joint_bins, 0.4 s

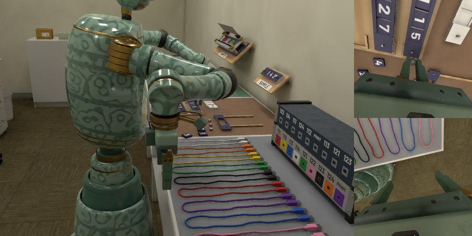R joints 88 19 90 120 55 122 -1, 159 -580 159, 0 0 -100, 0 -100 0, 110. L joints 93 58 -105 114 105 -87 -7, 434 271 63, 0 0 -100, 100 -1 0, 15. Torso joints 303. Base. Camera 74 -1277 557, 15 93 -34, 99 -15 3

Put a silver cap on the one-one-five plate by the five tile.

128 128 128 128 128 128 128 255 126 137 128 130 125 130 121 19 128 128 128 128
